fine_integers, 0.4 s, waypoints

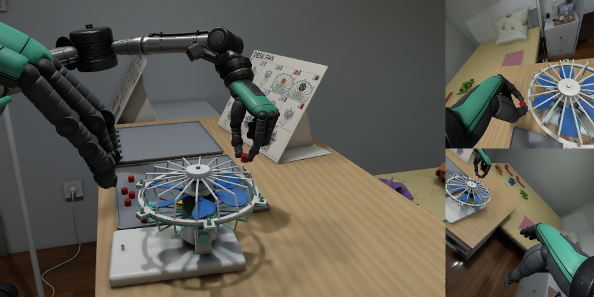R 419 -240 322, 0 0 -100, 91 42 0, 96, tips 15 -12 123, 21 106 124, 4 106 125, -13 107 122, -28 104 102. L 605 214 167, -16 -14 -98, -76 65 3, 4, tips 16 -32 124, 16 -58 126, 6 -44 67, -10 -42 59, -21 -41 53. Base. Camera 574 -510 442, -2 94 -34, 100 2 -1
41934,-23979,32156,16975,26423,-19,9600,1496,-1207,12305,2110,10568,12423,397,10635,12531,-1253,10671,12162,-2815,10437,10222,60487,21357,16722,12243,-26688,901,379,1588,-3247,12431,1632,-5832,12550,637,-4420,6667,-1017,-4164,5854,-2116,-4066,5315,0,0,0

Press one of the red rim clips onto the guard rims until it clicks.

41961,-23934,32166,16974,26421,-23,9600,1492,-1200,12307,2112,10562,12425,393,10631,12533,-1256,10666,12164,-2816,10434,10224,60515,21356,15478,12334,-26644,903,0,1627,-3736,12323,1624,-5348,12458,633,-4422,6729,-1018,-4162,5950,-2053,-4070,5347,2,0,-1
